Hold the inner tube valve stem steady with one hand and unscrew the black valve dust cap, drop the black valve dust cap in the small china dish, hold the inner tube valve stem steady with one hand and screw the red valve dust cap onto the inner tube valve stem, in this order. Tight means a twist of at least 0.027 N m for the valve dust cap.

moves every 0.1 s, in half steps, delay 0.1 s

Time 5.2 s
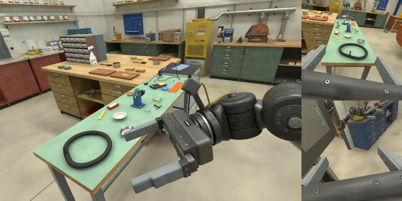C527 R487552301405519475475506597110e591562270 L344571328560517579578510439110e309584216

hold
B500500496
B500500485
B500500471
L504500501 B500500457
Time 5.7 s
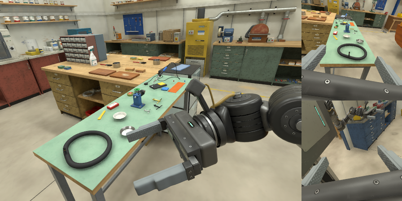C527 R489552300404519477478506597110e592562267 L347571331562517577576510436110e309584219

R504500499 B500500446
L504498501 B500500437
R502500498 L502498500 B500500431
B500500429
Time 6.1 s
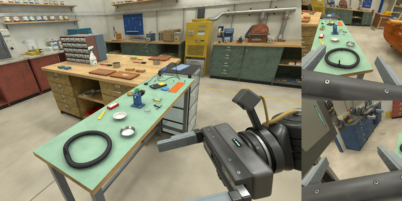C527 R504552291402519494495506600110e598562243 L369571346574517565564510424110e311584241

B500500429
L500500500 B500500431
B500500438
B500500448
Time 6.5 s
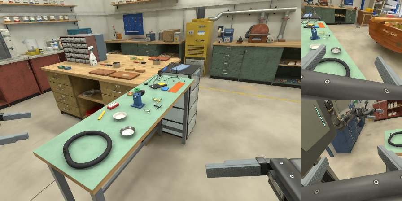C527 R519552277403519515517506598110e601562209 L399571360586517547546510412110e319584270

B500500459
B500500472
L496500499 B500500486
R497500503 L496500499 B502500497
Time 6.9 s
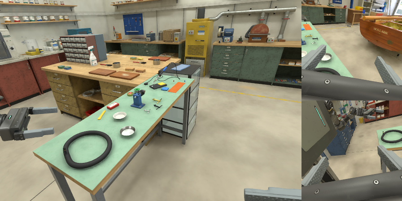C527 R525552269405519526528506596110e598562189 L415571364591517537536510407110e327584286

B506500501
B512500501
B519500501
B525500500
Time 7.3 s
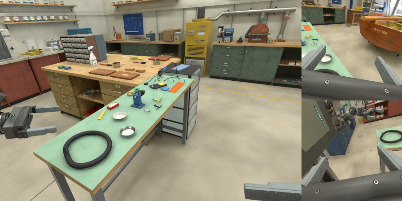C527 R526552272405519526528506596110e599562191 L416571367591517538536510407110e329584288

B530500500
R502500501 B535500500
B540500501
B545500501
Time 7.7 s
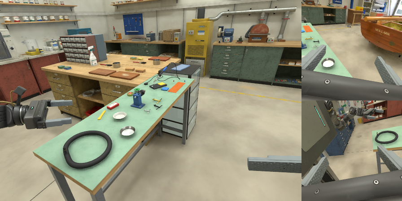C527 R534552284405519526528506596110e606562202 L424571379591517538536510407110e336584299

B550500501
B554500500
B557500500
B561500500
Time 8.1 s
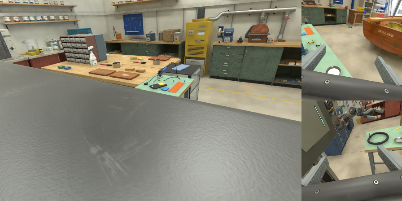C527 R546552303405519526528506596110e618562221 L436571399591517538536510407110e347584318

B565500501
B568500501
B569500501
B570500500
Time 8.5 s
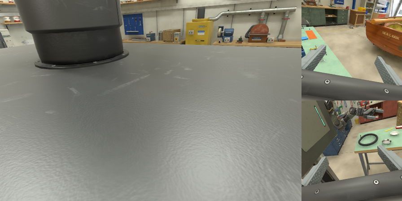C527 R561552328405519526527506596110e633562245 L451571423591517538537510407110e362584342

B572500500
B572500500
B571500501
B572500501
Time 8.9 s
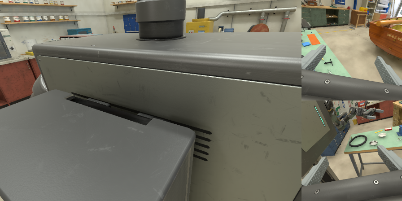C527 R577552356405519526527506596110e649562272 L467571450591517538537510407110e378584369

B571500501
B570500500
B568500500
B565500501
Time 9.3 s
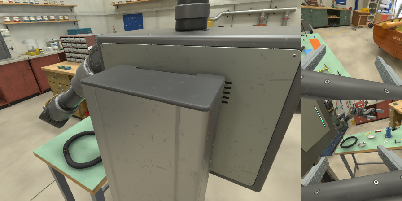C527 R594552383405519526527506596110e665562300 L483571477591517538537510408110e394584396

B564500501
B559500500
B556500500
B552500501
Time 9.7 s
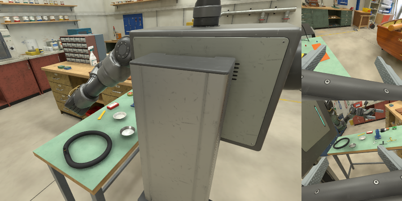C527 R608552406405519525527506596110e680562324 L497571501591517538537510408110e409584419

L497498497 B548500501
B543500500
B538500500
B533500500
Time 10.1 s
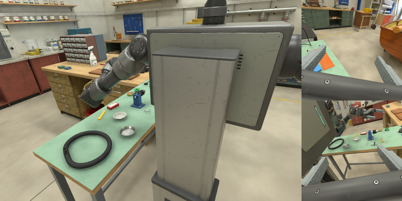C527 R618552424405519525527506596110e691562343 L507571518591517538537510408110e420584438

B528500500
B522500500
B516500500
B510500500
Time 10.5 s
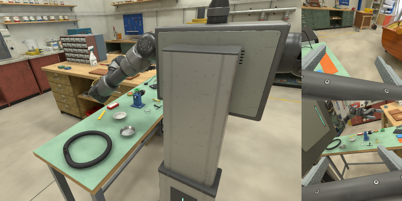C527 R624552434405519525527506596110e698562354 L513571528591517538537510408110e426584448

hold
hold
hold
hold
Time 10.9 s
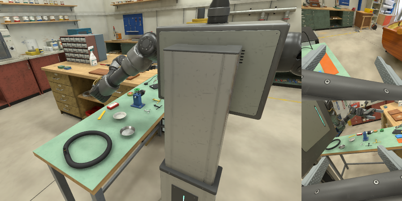C527 R625552435405519525527506596110e699562356 L514571529591517538537510408110e427584451

hold
hold
hold
hold
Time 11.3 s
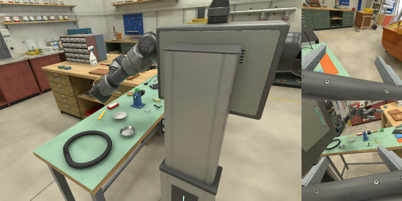C527 R625552435405519525527506596110e699562356 L514571529591517538537510408110e427584451

hold
B500500502
B500500507
B501500512
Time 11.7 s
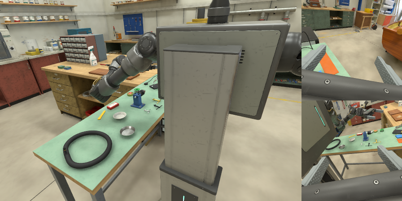C527 R625552435405519525527506596110e699562356 L513571529591517539537510408110e427584450

B501500517
B501500522
L498500500 B501500528
B501500532
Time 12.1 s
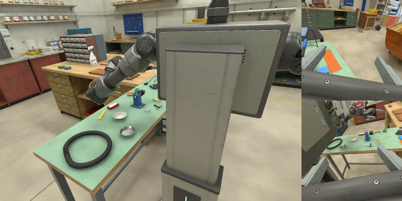C527 R622552440404519520521506598110e700562364 L505571527588517544543510410110e424584445

B502500537
R498500500 B502500540
B502500545
L498500498 B502500550
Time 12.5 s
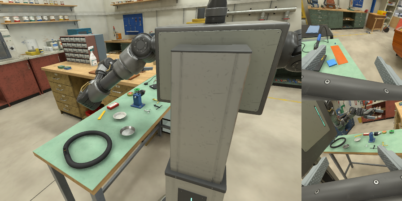C527 R613552451402519506508506600110e702562387 L486571521582517555554510417110e417584427

L498500498 B502500554
B503500557
B503500561
R500500502 B503500565
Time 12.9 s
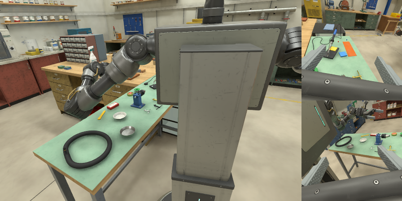C527 R603552460402519492493506600110e700562408 L466571511572517567566510426110e413584411

B503500568
L498500498 B503500571
B503500573
B503500576
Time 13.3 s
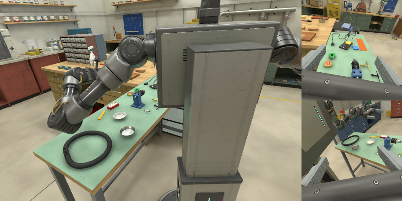C527 R585552472406519471472506596110e692562440 L441571492557517581581510442110e410584383

B504500579
B504500580
B504500582
B504500584
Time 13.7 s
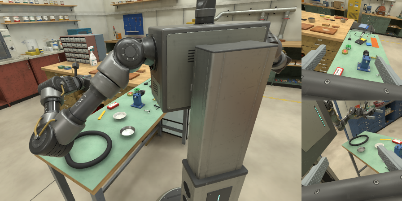C527 R563552480416519449449506586110e675562474 L419571465535517592592510463110e414584352

B504500585
B504500586
B504500585
R500500500 B504500586
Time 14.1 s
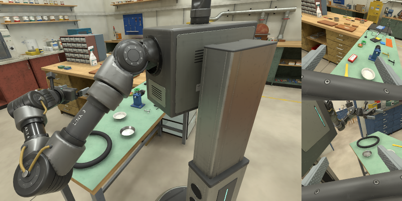C527 R538552483432519429429506570110e647562506 L402571431511517598599510488110e427584321

B504500586
B503500584
B503500584
B504500583
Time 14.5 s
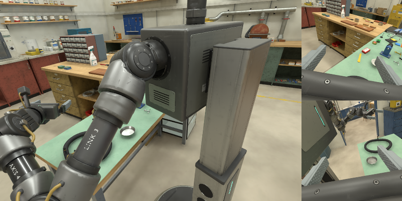C527 R513552478453519414413506549110e612562529 L395571393485517597599510514110e448584293

B504500582
B504500579
B504500577
B504500574
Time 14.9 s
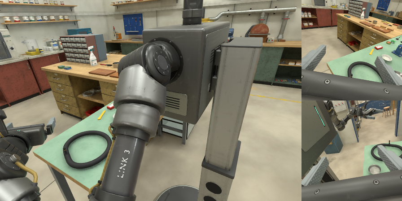C527 R491552468475519405404506526110e574562542 L398571357461517591592510538110e474584273

B503500572
B503500570
B503500566
B503500564
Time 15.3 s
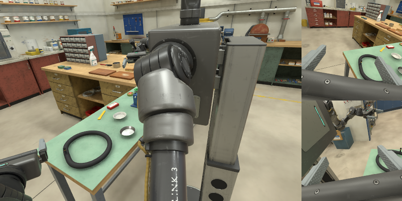C527 R472552454499519402400506502110e530562545 L409571323440517578580510559110e507584259

B503500560
B503500556
B503500552
B502500548
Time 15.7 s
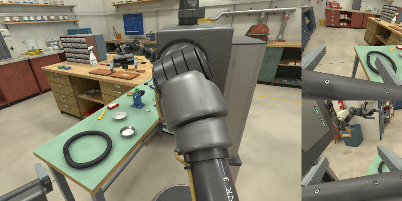C527 R461552441516519403401506485110e503562541 L422571301428517567569510572110e530584255

L500498502 B502500543
L500498502 B502500538
R501500502 B502500534
B502500530
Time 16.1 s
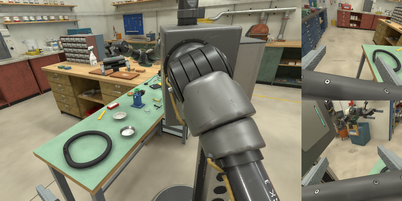C527 R456552431527519406404506474110e488562537 L432571288421517558560510579110e542584254

B501500524
B501500520
B501500515
L499500502 B500500510
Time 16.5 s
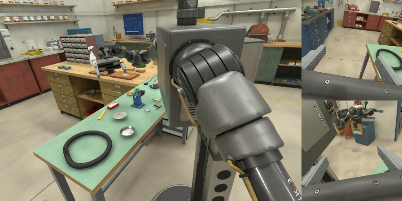C527 R453552425533519408406506467110e476562532 L439571281417517553555510583110e552584255

R499500502
L499500502
hold
hold
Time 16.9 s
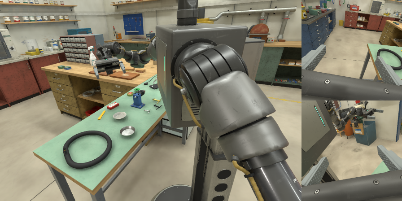C527 R452552424535519408406506466110e474562531 L440571280416517552554510584110e555584255

hold
hold
R481518488522510483460 L488518528497506497460
R464534476544522466460 L474536556496510494460
R452542469554530458460 L465550574495514491460
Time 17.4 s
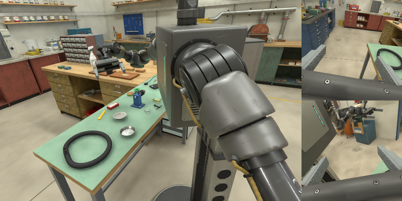C527 R451554424533522408406511469110e472562530 L440572282417518553555510583110e554584255

R448546470554534458460 L462556582495516491460
R450546470554538458460 L461556588495518491460
R456544471552544459460e435462458 L463554589495518491460
R456544471549548460460e442444467 L463554589495518491462
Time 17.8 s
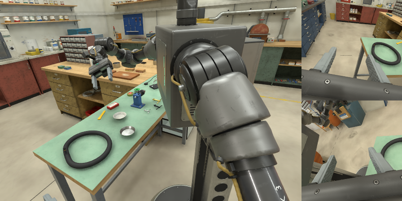C527 R441563418524547415411546501066e459558522 L432583298424524561564509576060e543587254

R454544470547552461471e443434465 L461554588495518491500
R451544471543558464500e445436460 L461552588497516492500
R451544471541562463500e446432454 L460552590497516492500
R453544472539566464500e448432448 L460552590499518493500
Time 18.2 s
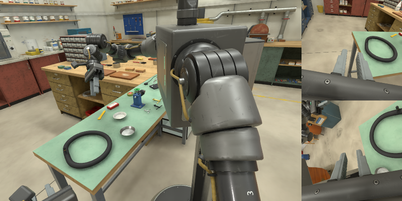C527 R432572411511568428436561547022e446546514 L424594316434530568573508568022e527593258

R455544473535568467500e448438437 L460550590498518495500
R454546470533572468500e451444430 L462548590498516495500
R454546470530576469500e452444422 L460546590500516496500
R454546470527580472500e454448418 L460546592500516496500
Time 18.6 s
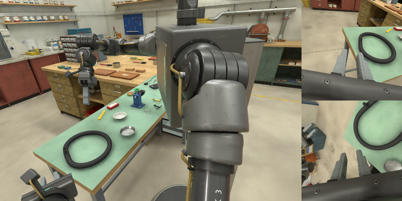C527 R422581406500583445483554582022e436533502 L416604334444534575581505558022e512599267

R454546470526582474500e461448412 L460546592500516496500
R454544470523584475500e466458406 L462544590500516496500
R453544472521588476500e472466402 L462544590502514496500
R458544472517590479500e477478404 L461540590501514498500
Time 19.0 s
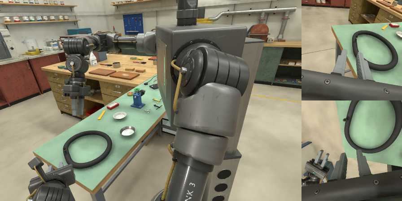C527 R411592399491594466549534580022e427522479 L407614355455535582588502547022e494604283

R457546473515592480500e483482400 L462538586501512498500
R459544474515592480500e488480398 L467530573501510498500
R461544475513592479500e494486396 L476526557501508498500
R461540473512592481500e498494400 L487514531
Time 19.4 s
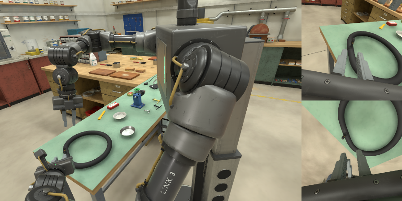C527 R403601394489598482588518543022e424519464 L400621371462534586592501540022e485604292

R465540475511592483500e504504398
R466538477511592483500e509510400
R470534479511588483500e513516401 L500498500e499500502
R481520488507556488500e509512437
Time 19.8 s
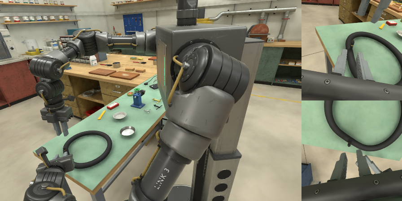C527 R395610388497600497596503473022e425521438 L399623375464534587592500539022e482604295

R493508495e504506474
hold
hold
hold
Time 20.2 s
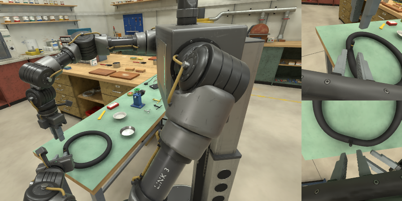C527 R393612387501600500590499457022e426522435 L398623375464534587592500539022e482603296

hold
hold
R499498497 L501500498
hold
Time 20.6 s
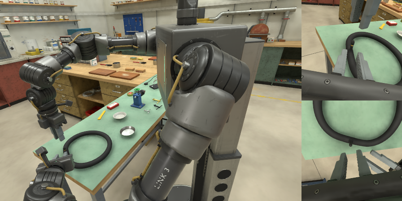C527 R393612387500600500590500457022e426521435 L398623375464534587592500539022e482603296

R500500500
hold
hold
L500500500
R500504500500522500500 L495510513
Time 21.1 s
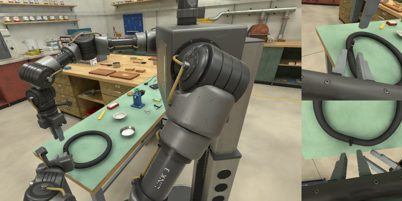C527 R393612387500600500590500457022e426521434 L398623374464534587592500539022e482603295

R501512503500560500500e499508502 L486528540503500499500
R500518504500588500500e498516504 L479540556506500500500
R500522506500598500500e498518504 L478538558507500503500
R500522504500598500500e499522502 L481528546507500503500e482498534
